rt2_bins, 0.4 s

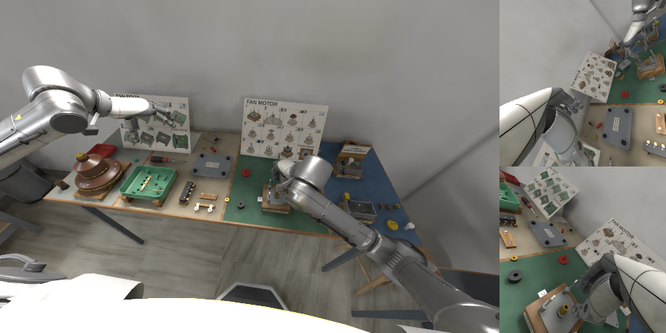R 528 -54 144, 5 2 -100, 91 42 5, 25, tips 15 30 134, 25 71 136, 7 71 135, -11 43 71. L 541 385 339, 26 8 -96, -71 69 -14, 104, tips 9 10 133, 25 -112 135, 7 -113 135, -11 -113 131. Base. Head 7 49. Camera 132 12 682, 65 8 -75, 13 -99 0

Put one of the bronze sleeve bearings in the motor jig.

0 128 128 101 130 128 109 193 128 128 128 128 128 128 128 128 128 128 128 128 128 128 128 128 128 128 0 128 128 128 128 128 128 128 128 128 128 128 128 128 128 128 128 128
